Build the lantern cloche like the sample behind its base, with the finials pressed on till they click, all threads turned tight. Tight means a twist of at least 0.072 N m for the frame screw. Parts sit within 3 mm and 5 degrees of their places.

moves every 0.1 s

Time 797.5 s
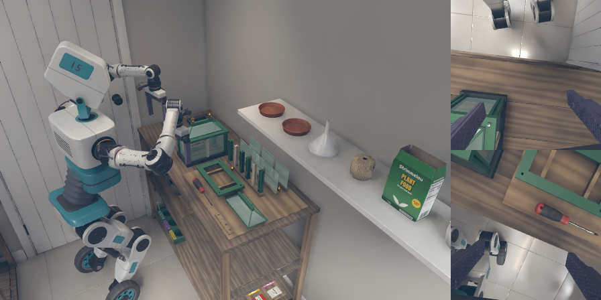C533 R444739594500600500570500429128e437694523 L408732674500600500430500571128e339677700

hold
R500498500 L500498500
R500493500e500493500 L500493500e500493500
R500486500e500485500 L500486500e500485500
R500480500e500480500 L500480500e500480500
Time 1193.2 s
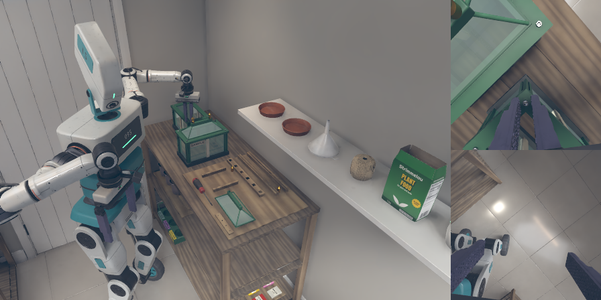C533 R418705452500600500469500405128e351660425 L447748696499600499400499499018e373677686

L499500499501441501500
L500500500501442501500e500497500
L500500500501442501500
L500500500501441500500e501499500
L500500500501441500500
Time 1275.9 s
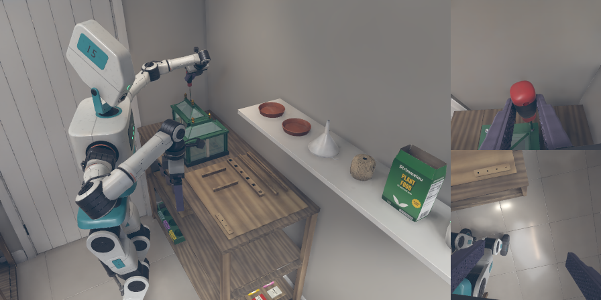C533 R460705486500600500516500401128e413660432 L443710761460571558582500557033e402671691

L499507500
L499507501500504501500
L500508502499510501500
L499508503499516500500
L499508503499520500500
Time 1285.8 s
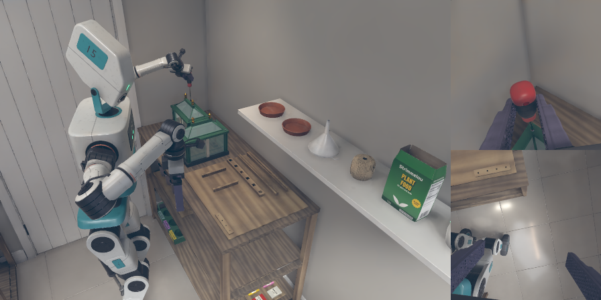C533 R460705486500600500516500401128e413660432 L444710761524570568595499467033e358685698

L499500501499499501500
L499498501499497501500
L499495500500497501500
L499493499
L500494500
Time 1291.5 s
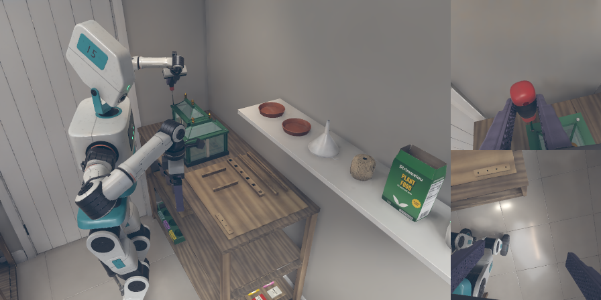C533 R460705486500600500516500401128e413660432 L417710747472570566592499540033e362664696

L500506502500512500500e481494496
L501506502500516500500e476488492
L501506502499520501500
L501506501499523501500
L501506501499526501500
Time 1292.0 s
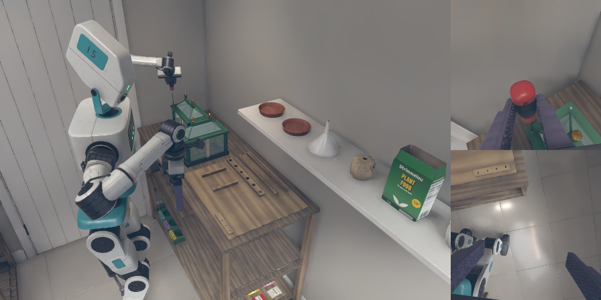C533 R460705486500600500516500401128e413660432 L418710747495569572600499508033e347656690

L501506500499527501500
L501506499499527501500
L501505499499528502500
L501506499499528502500
L500506499499528502500
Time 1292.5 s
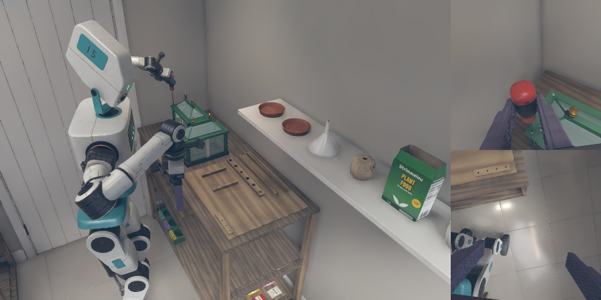C533 R460705486500600500516500401128e413660432 L418710747531569566591499458033e328651677

L500506499499528502500
L500506499499528502500
L500506500499526503500
L500506500499524503500
L500506499500520502500
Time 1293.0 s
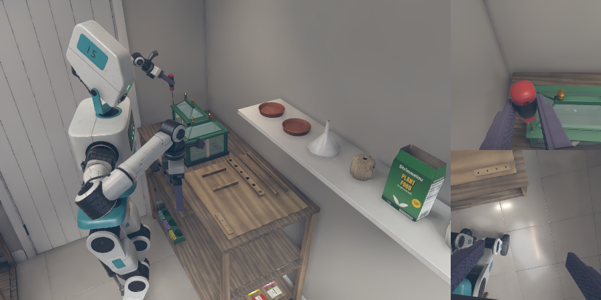C533 R460705486500600500516500401128e413660432 L419710747558569543560499420033e319660674

L500505499501516502500
L500505499500510502500
L500505500500503502500
L499505500500498502500
L499505500500496502500
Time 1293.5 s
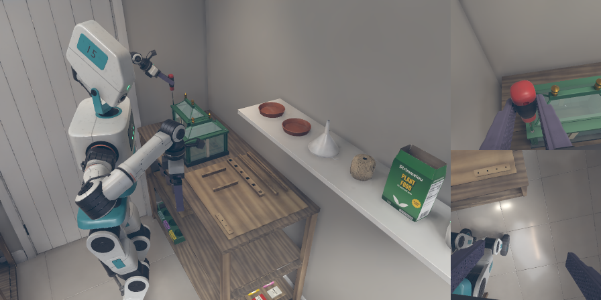C533 R460705486500600500516500401128e413660432 L419710746564569536549499413033e318665675

hold
L499505501500499502500
hold
hold
L500503501500499502500
L499500501500498502500
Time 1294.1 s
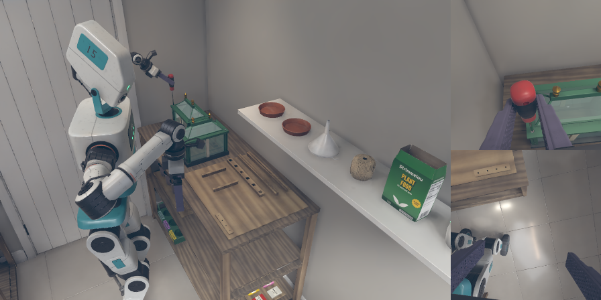C533 R460705486500600500516500401128e413660432 L419710746562569538552499415033e318663675

L499498501500498502500
L499495501500498501500
L499493500500498501500
L500494500
L500497500
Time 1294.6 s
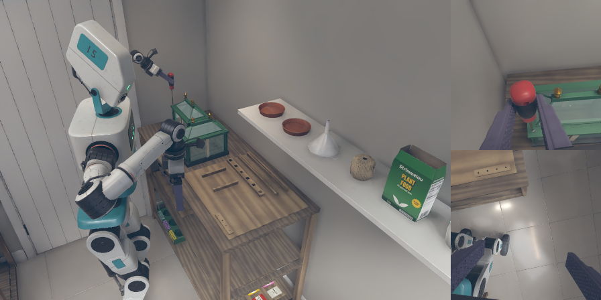C533 R460705486500600500516500401128e413660432 L419708747560570539555500417032e319661674

hold
hold
L500495500
L500490501500498500500
L500484507500488500500e506483498
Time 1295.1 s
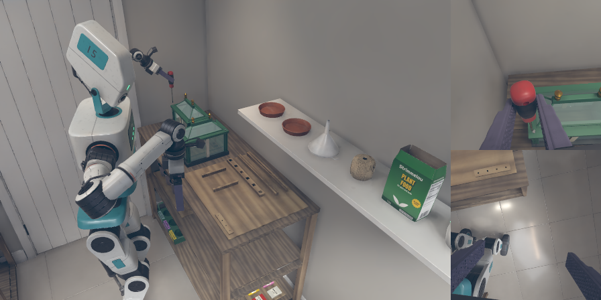C533 R460705486500600500516500401128e413660432 L418705747558570541558500419032e319660674

L501479512500479500500e514469497
L502479512501474500500e521462497
L502483511501472500500
L501487510500471499500
L500490508500470499500
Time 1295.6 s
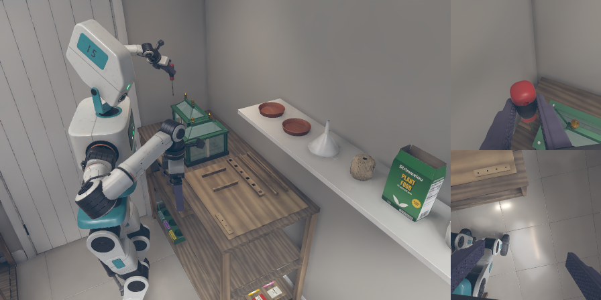C533 R460705486500600500516500401128e413660432 L419696753530570565590500457032e331642674

L499493506501470499500
L499497503501470499500
L499501501500471499500
L498504498500471499500
L498508495500471499500
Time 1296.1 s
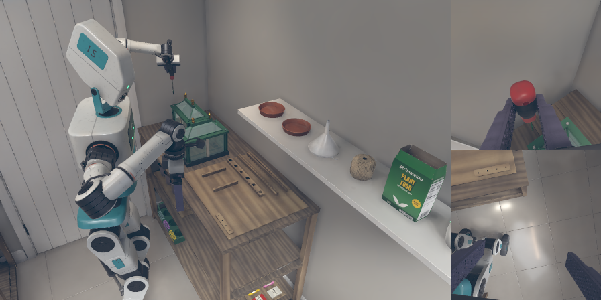C533 R460705486500600500516500401128e413660432 L418695754491569571599500512032e354633678

L498511493500471500500e549495504
L498514491500471500500e550499502
L498516489500471500500
L498519487500473500500
L498520488500477500500
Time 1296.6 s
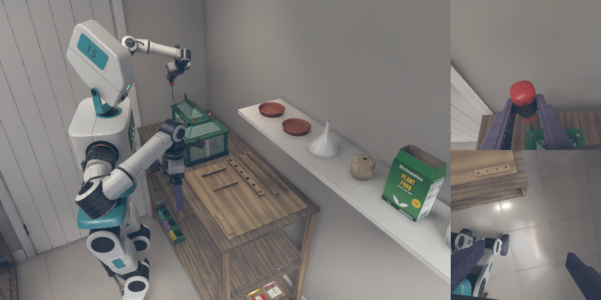C533 R460705486500600500516500401128e413660432 L417704748456569557579500561032e380634680

L499516493501487499500
L500510497500496499500
L499504499
hold
hold
hold
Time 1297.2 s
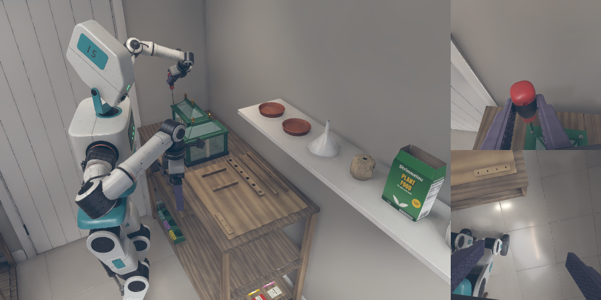C533 R460705486500600500516500401128e413660432 L417708747452570553574499567032e385636681

L500501500
L500502500
L499504500
L499505499
L500505500
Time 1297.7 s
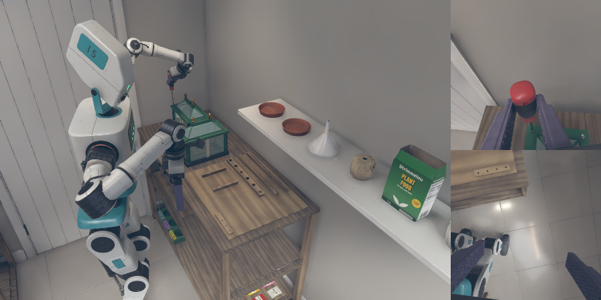C533 R460705486500600500516500401128e413660432 L417710747452570553574499567032e385637681

L500504500
L500505500
hold
L500506501
hold
hold
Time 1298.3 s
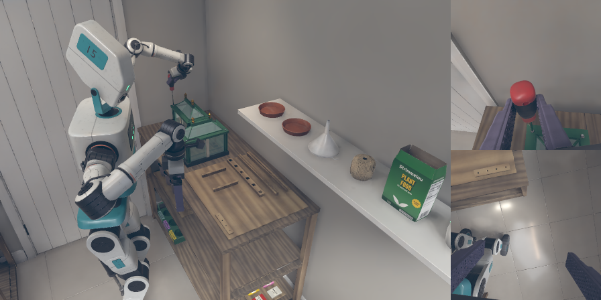C533 R460705486500600500516500401128e413660432 L417710746452569554574499567032e386637681

L499506501500503500500
L499507501500507500500
L499507502499512500500
L500507502499516500500
L500506502499520500500
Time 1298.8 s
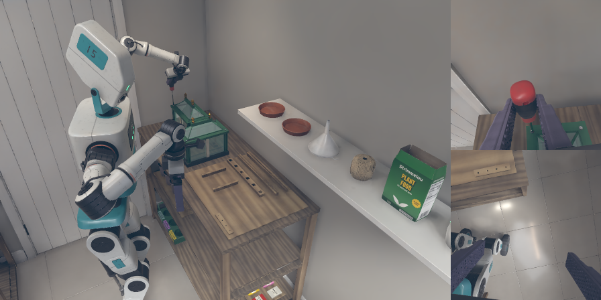C533 R460705486500600500516500401128e413660432 L417710747464568563587499550033e379635681

L500506502499524500500
L501506502499527500500
L501506501499529501500
L501506500498529501500
L501506500498529501500e454505493
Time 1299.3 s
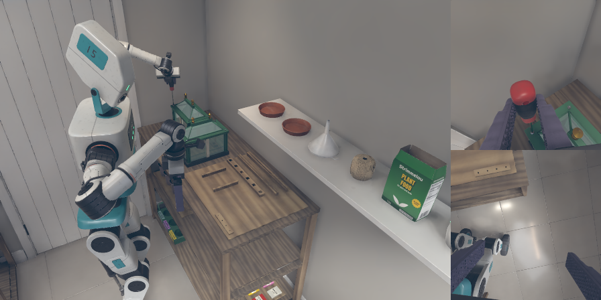C533 R460705486500600500516500401128e413660432 L418710747500568573600499502033e356633678

L501506499498528501500e455511494
L501506499499525501500e461512493
L501506499499521502500e469513495
L501506499498516502500e475514498
L500506500498510502500e486510500
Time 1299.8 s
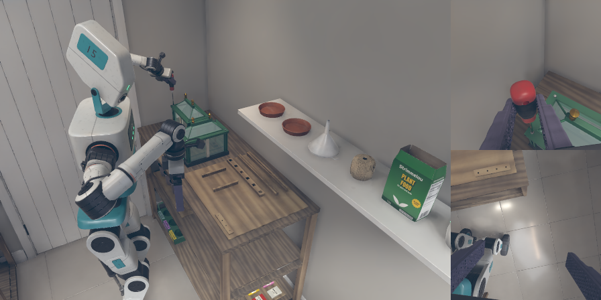C533 R460705486500600500516500401128e413660432 L418710747526568568594499465033e336639674

L499506499499504501500
L499506499499498501500
L500506500498495502500
hold
hold
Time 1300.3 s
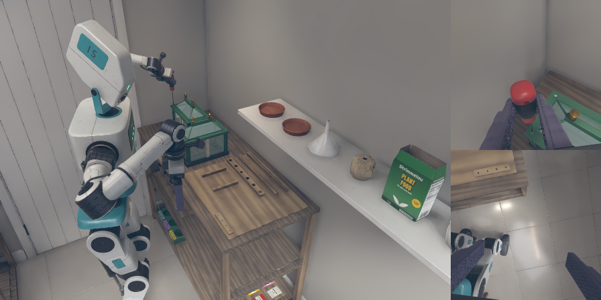C533 R460705486500600500516500401128e413660432 L419710747524568569595499468033e336640675

hold
hold
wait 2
L499503500499499501500
L498501500499498501500
L498498500499498501500
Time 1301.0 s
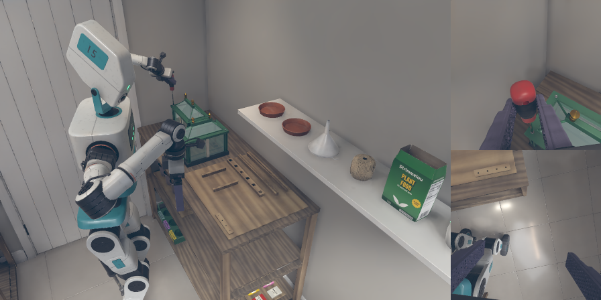C533 R460705486500600500516500401128e413660432 L418710747523569569595499469033e336640675

L498496499499497501500
L499494499
L500494500
hold
hold
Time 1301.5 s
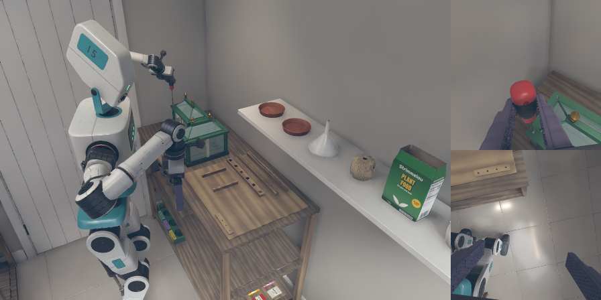C533 R460705486500600500516500401128e413660432 L418708747521569569596500471033e337639675

hold
L500495500
L500487499
L503469498500501501500e494504500
L507452497499503503500e495505502
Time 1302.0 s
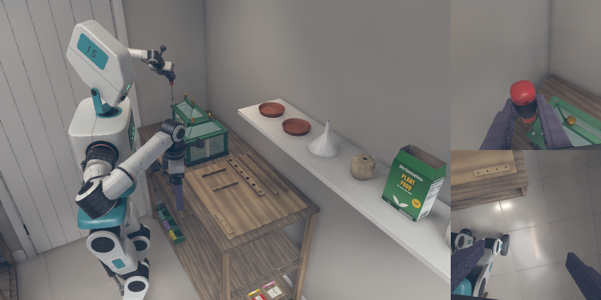C533 R460705486500600500516500401128e413660432 L419698747521570569595501470033e336639674

L508443496499503504500e500506505
L508439495499503503500e507499503
L508438495499503503500
L508437495500504504500
L510438494500504503500e521475488
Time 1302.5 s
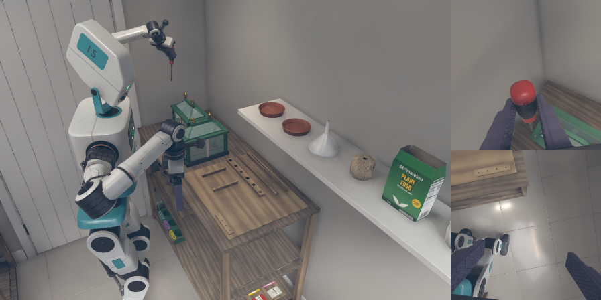C533 R460705486500600500516500401128e413660432 L423665744520573565593507464033e341636674

L512442491500505502500e521475486
L516460478499509500500
L519484466499512497500
L517515464499512494500
L513540466498510492500
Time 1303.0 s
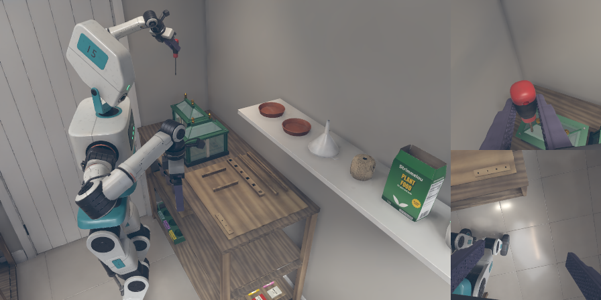C533 R460705486500600500516500401128e413660432 L432656729535573559585502448033e342631670

L511554468498509492500
L511556468498509492500
L511555468498508492500
L511554468498508493500
L512554470498508494500
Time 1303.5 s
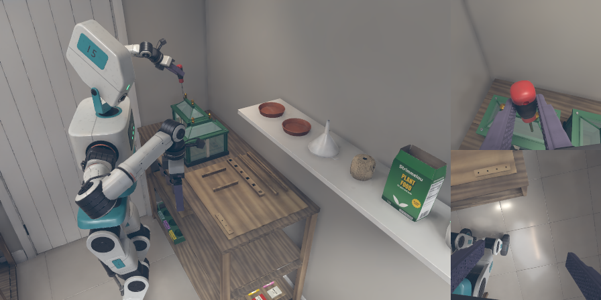C533 R460705486500600500516500401128e413660432 L438686712554567551575488435033e328647675

L516554472499507494500
L526550477500502497500
L534541484500498500500
L530525494501496501500
L520509502501496501500
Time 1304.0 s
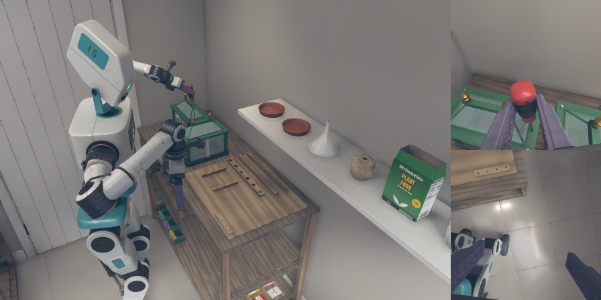C533 R461705486500600500516500401128e413660432 L453707704556565551575487435033e341654686

L514500504501496502500
L514500504501496502500
L516501504501496502500
L515501505501496502500
L513501505501496502500e526512508
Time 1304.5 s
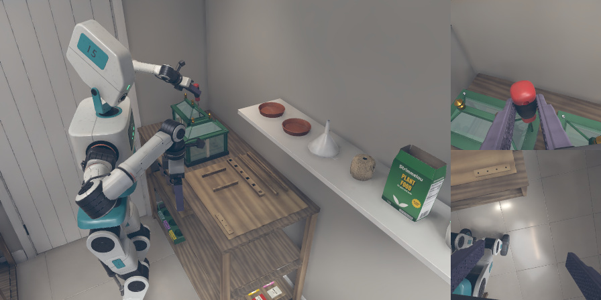C533 R460705486500600500516500401128e413660432 L460708706549567556580491441033e356664695

L513500506502495502500e524490501
L516497508502494503500e527468493
L519496507501494503500e531458486
L520496507501494503500
L519497507501494503500
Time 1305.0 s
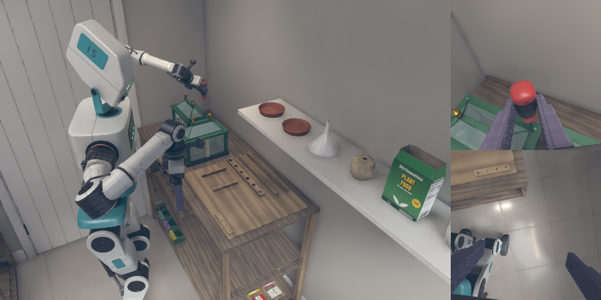C533 R460705486500600500516500401128e413660432 L470706711537568563587498451033e372649691

L512501504501497502500
L505505501
L500505501500500500500
hold
hold
hold
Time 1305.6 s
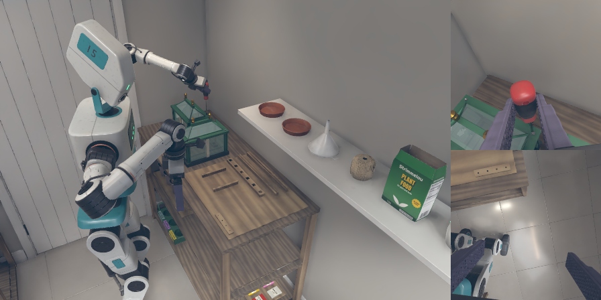C533 R460705486500600500516500401128e413660432 L472708712535568564588499453033e378646689

Le501495497
Le501486491
L500499499e502479486
Le504476483
Le504477482
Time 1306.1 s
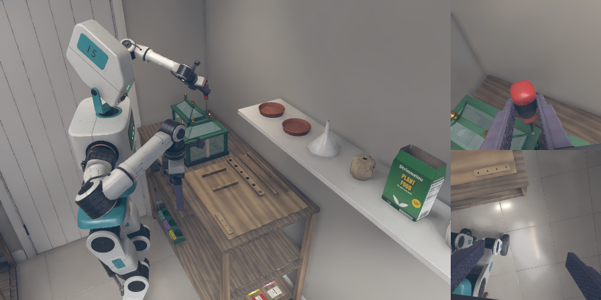C533 R460705486500600500516500401128e413660432 L472708711535568564588499453033e379638683

hold
hold
hold
hold
hold
L500501500
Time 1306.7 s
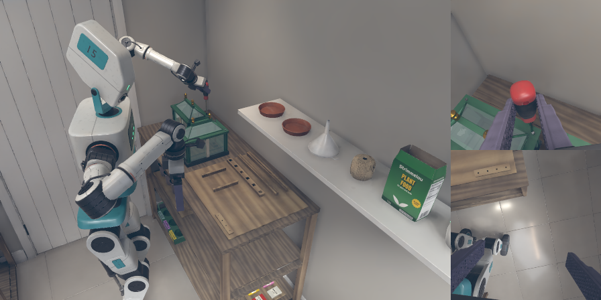C533 R460705486500600500516500401128e413660432 L472708711535568564588499453033e379635681

L501502500
L501504500
L501504500
L500505500
L500505500
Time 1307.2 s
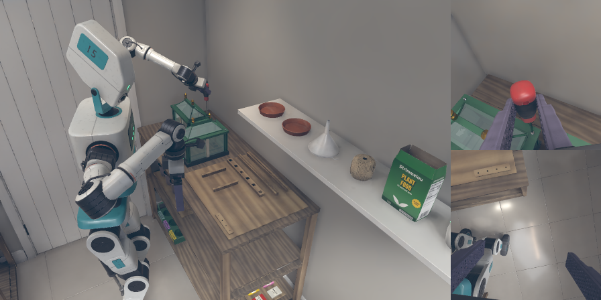C533 R460705486500600500516500401128e413660432 L472709712535568564588499453033e380636681

L499506500
hold
L500507501
hold
hold
L500508501499505501500
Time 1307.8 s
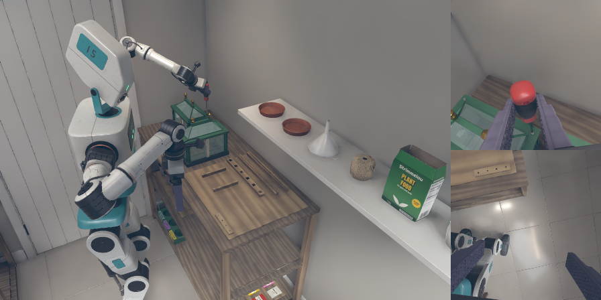C533 R460705486500600500516500401128e413660432 L472709711535567565588499453033e380636681

L500508501499510500500
L500509501499515500500e475512512
L500509501499520501500e468516513
L501509501499526501500e460522514
L501506500500529501500e460521510
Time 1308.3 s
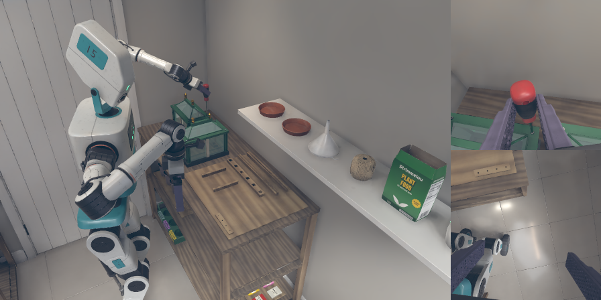C533 R460705486500600500516500401128e413660432 L473710711554568550568499427033e365643687

L500507499500526501500e471514505
L500506500500520501500
L500506500500511501500
hold
hold
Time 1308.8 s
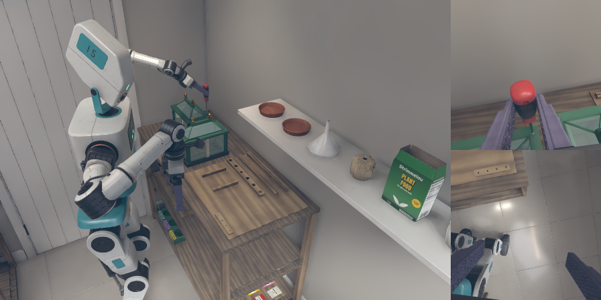C533 R460705486500600500516500401128e413660432 L473710711567567532544499410032e355646687

L500506501500507501500
L500506501500513501500
L500506501500516501500
L500506501500517501500
L500506501500521501500
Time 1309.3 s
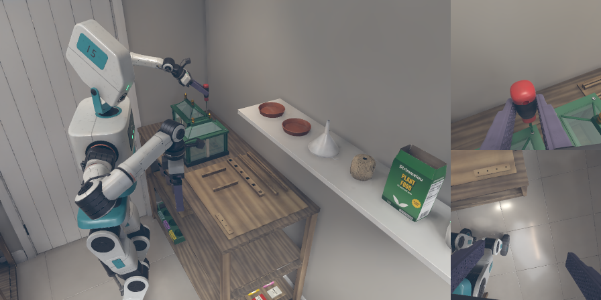C533 R460705486500600500516500401128e413660432 L473710711572567516523499403032e351653690

L500507500501526501500
L500507499501529501500
L500506499501530501500
L501506499502530501500
L501506498502531500500
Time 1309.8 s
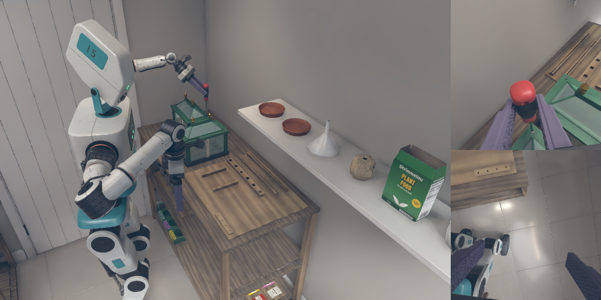C533 R460705486500600500516500401128e413660432 L473710710570568478472499404032e357675697

L500506499501531499500
L500506500500530499500
L501507499500528500500
L502507498501526500500
L501507498501522500500
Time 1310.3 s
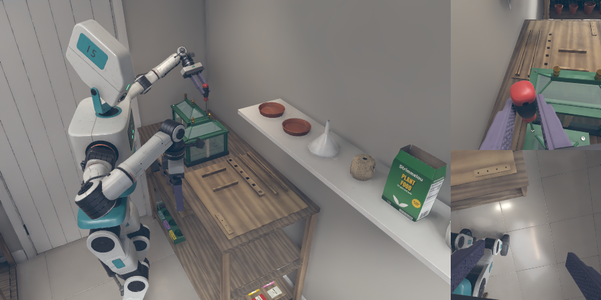C533 R460705486500600500516500401128e413660432 L472710710550567446427499431032e390691696

L501507498501517500500
L501506498500510500500
hold
L501507500500499500500
L501506499500496500500
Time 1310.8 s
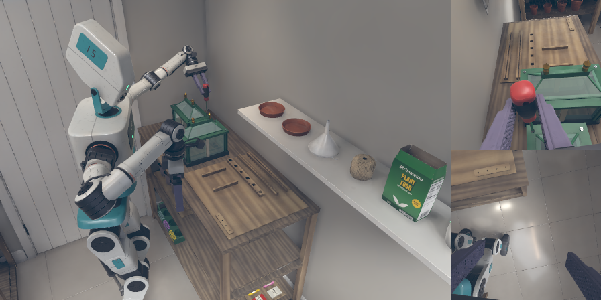C533 R460705486500600500516500401128e413660432 L472710709542568440418500443032e400685693

hold
hold
hold
L501503500500499501500
L501501500500498501500
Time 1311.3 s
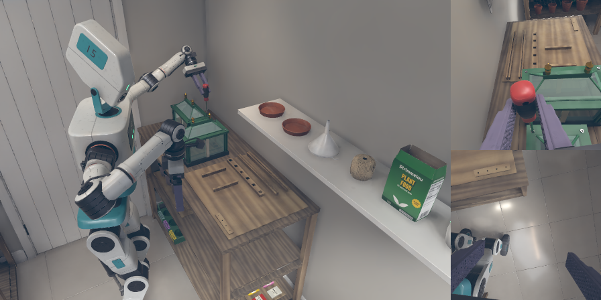C533 R460705486500600500516500401128e413660432 L472710709544568441420500440032e397688694

L501498501
L501496500500498500500
L501494500500498500500
L500494500
L500496500
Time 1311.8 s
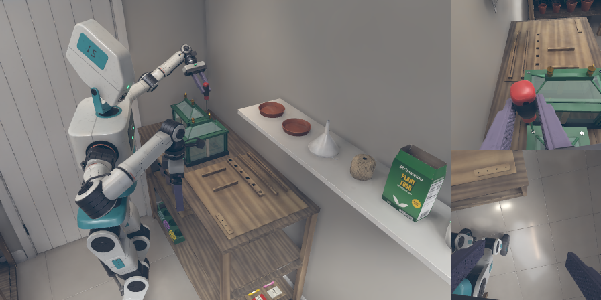C533 R460705486500600500516500401128e413660432 L473708709546568443422499438032e396688694

hold
hold
L500492500
L499483500501499501500
L495477502503495506500
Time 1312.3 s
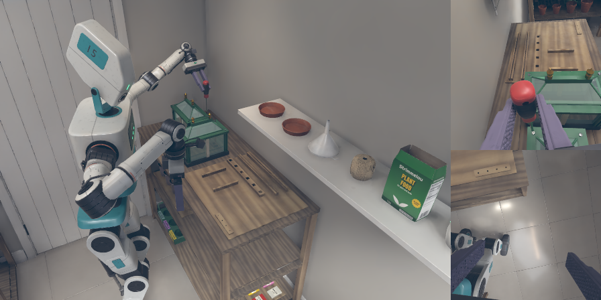C533 R460705486500600500516500401128e413660432 L473704709545568443422499437032e397685694

L492474505506492511500
L491480504505488510500e487489503
L491492499504483505500e465507513
Re500503500 L489501497502481502500e454515513
Re500501499 L489503495501478500500e446510511
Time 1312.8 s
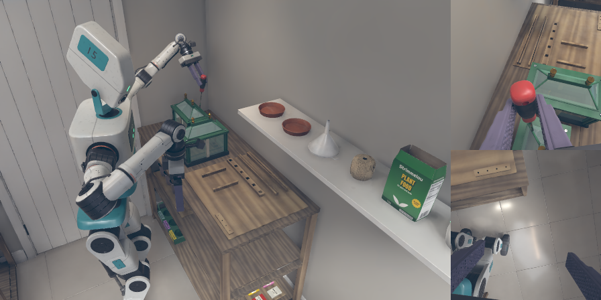C533 R460705486500600500516500401128e413661432 L468697710547579461442495419032e386684697

L489503492501475499500e434498507
L487505490501472498500e428486501
L486506489501471497500e432478493
L486506489501472497500
L486506489501472496500
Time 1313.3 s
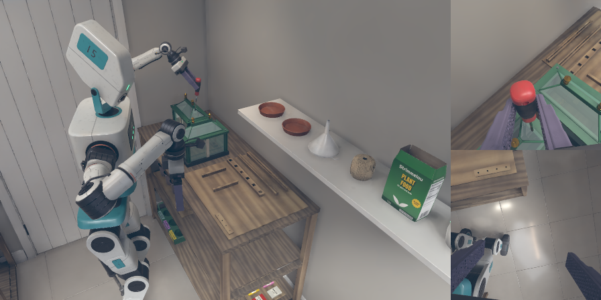C533 R460705486500600500516500401128e413661432 L461700705562578494490500400032e351677696

L486506490501471496500
L485507490500471496500
L485507490500472496500e484489491
L484507490501472497500e495495497
L484507491501472497500e505498502
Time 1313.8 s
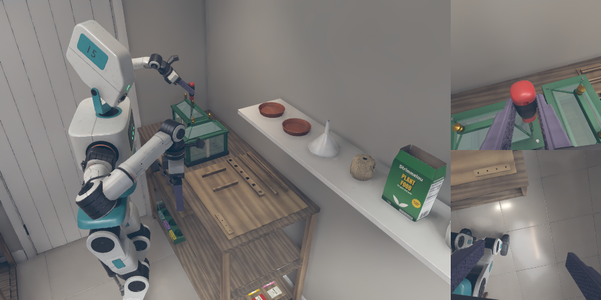C533 R460705486500600500516500401128e413661432 L453704700561573530543501410032e338669690

L485508491501473497500e515499506
L489508494500481497500e514501505
L495508497
L498506500499498500500
hold
